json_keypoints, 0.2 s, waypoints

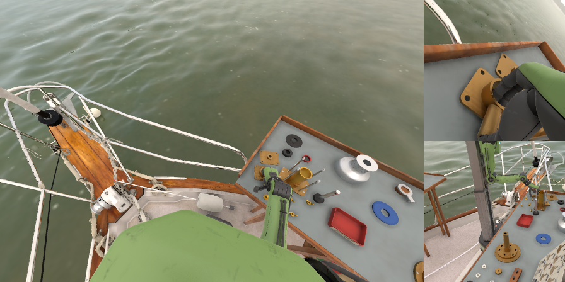R 441 -163 25, 3 -13 -99, 99 17 0, 45, tips 15 15 125, 23 75 126, 6 75 125, -10 42 56. Base. Camera 116 24 772, 52 19 -83, 34 -94 0
{"arm": {"points": [437.4, -147.5, 143.9, 408.3, -168.1, 24.8, 472.7, -157.2, 25.1], "thumb": [14.9, 14.6, 124.5], "index": [22.8, 75.2, 125.6], "middle": [6.4, 74.8, 124.9], "ring": [-9.7, 42.1, 55.9]}, "base": [0.0, 0.0, 0.000]}

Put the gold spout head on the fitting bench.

{"arm": {"points": [437.6, -146.5, 142.6, 415.0, -165.9, 23.6, 465.3, -157.6, 23.6], "thumb": [15.0, 22.6, 123.5], "index": [22.8, 71.6, 125.6], "middle": [5.9, 70.7, 124.4], "ring": [-9.7, 41.8, 56.6]}, "base": [0.1, 0.0, 0.000]}
